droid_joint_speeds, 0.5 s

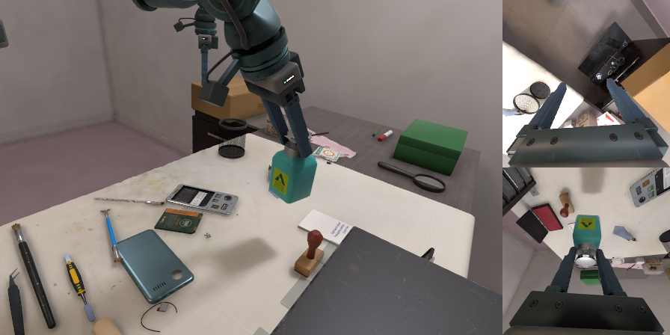R joints 21 214 227 24 -69 -52, 947 -423 208, 46 22 -86, -44 90 0, 38. L joints 0 138 203 0 -90 0, 794 170 174, 0 0 -100, 0 100 0, 80. Torso joints 674. Camera 814 -829 382, 14 87 -47, 99 -12 8

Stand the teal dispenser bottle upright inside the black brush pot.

[-0.06, -0.016, -0.016, -0.01, 0.02, 0.03, 0.99, 0.00, 0.000, 0.000, 0.00, 0.00, 0.00, 0.00, 0.000]
